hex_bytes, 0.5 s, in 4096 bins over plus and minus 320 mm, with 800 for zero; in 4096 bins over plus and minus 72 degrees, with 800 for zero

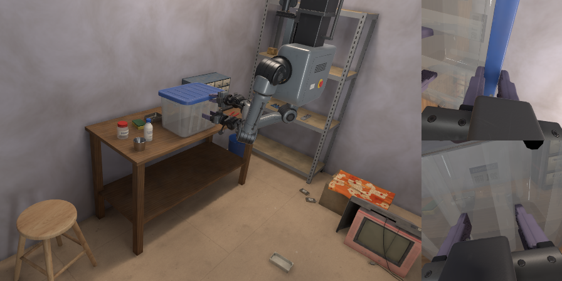R 75 780 1842, -75 8 66, 66 1 75, 70. L 84 658 1833, -73 21 65, -16 -98 14, 24. Base. Camera 1675, 6 47 88, 99 -12 0

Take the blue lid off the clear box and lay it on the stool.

8097FF7DC8008008004167FE8B37F8800800800FFF800800800
